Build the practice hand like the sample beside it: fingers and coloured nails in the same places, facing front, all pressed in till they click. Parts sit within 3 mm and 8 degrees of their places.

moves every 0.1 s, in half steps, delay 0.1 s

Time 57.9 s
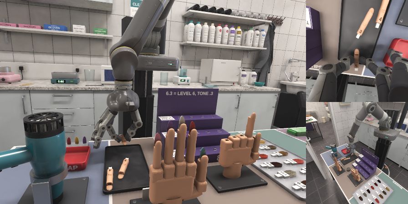C513 R473569391500600500403500476011t500481676i530595676m500515678r470599675e516417425

R497502495500568500500
R499504496500568500500
R499504496500568500500
R499506496500568500500
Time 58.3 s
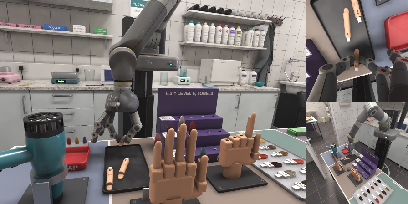C513 R473569391500600501402500522011t500481676i530595676m500515678r470599675e521421424

R499508496500566500500
R499510496500566500500
R499512498500568500500
R499514498500568500500e526538495
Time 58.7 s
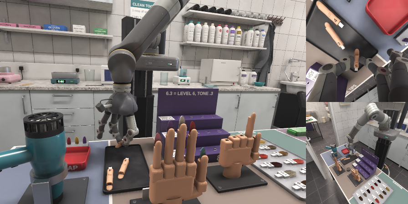C513 R472571390501600500431500573011t500481676i530595676m500515678r470599675e528429423

R499520498500564500500
R499528498500558500500
R499532498500536500500
R500530500
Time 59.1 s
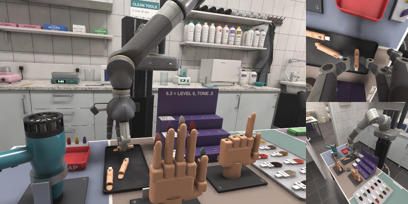C513 R472577389501600500466500594011t500481676i530595676m500515678r470599675e532437422

R499520502
R500510500
R500504500
hold
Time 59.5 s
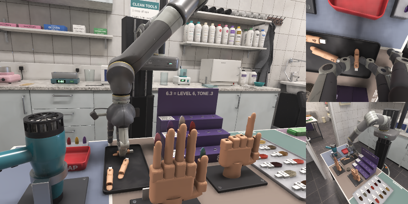C513 R472580389501600500466500594011t500481676i530595676m500515678r470599675e532439421

hold
Rt500504499m500495498
Rt500499500m500499500
Rt500498500m500501500
Rt500497500m500502500
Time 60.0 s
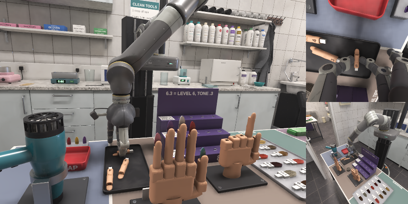C513 R472580389501600500466500594013t500480676i530595676m500516678r470599675e532439421

Rt500496500m500504500
Rt500493500i500509496m500507500r500507496
Rt500492500i500519490m500508500r500515491
Rt500492500i500520489m500508500r500520487
Ri500517489m500506500
